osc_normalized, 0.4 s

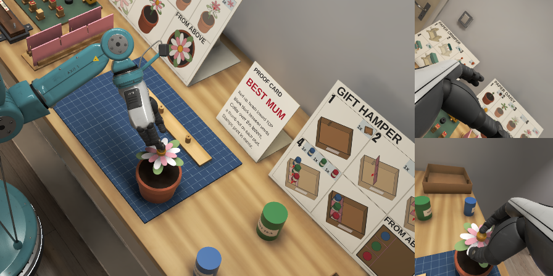R 255 -531 183, 26 -40 -88, -81 -59 3, 19, tips 15 23 124, 16 70 126, 6 43 74. L 389 88 330, 46 -88 -6, -88 -47 3, 96, tips 15 12 123, 21 -106 124, 4 -106 125. Base. Camera -406 -970 1236, 55 27 -79, 58 -80 12

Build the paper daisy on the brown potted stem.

[-0.030, 0.044, 0.217, 0.000, 0.000, 0.000, 0.15, 0.000, -0.087, 0.000, -0.008, 0.122, -0.002, 0.000, 0.000, 0.000, 0.000, 0.000, 0.000, 0.000, 0.000, 0.000, -1.00, 0.000, 0.000, 0.000, 0.000, 0.000, 0.000, 0.000, 0.000, 0.000, 0.000, 0.000, 0.000]
